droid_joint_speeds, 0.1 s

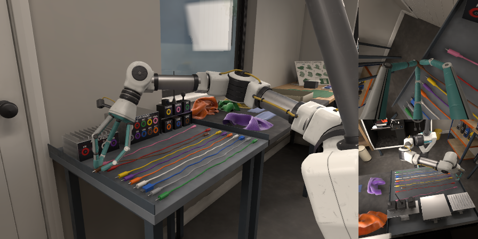R joints 129 15 -98 69 -53 66 -40, 686 190 46, 0 54 -84, 0 -84 -54, 10, tips 0 -11 199, 11 5 199, -11 5 199. Torso joints 99. Base. Camera 87 522 357, 64 -72 -26, -75 -66 0

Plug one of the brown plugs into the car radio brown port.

[0.00, 0.00, 0.00, 0.00, 0.00, 0.00, 0.00, 1.00, 0.000, 0.000, 0.000, 0.000, 0.000, 0.000, 0.000, 0.000, 0.000, 0.000, 0.000, 0.000, 0.00]
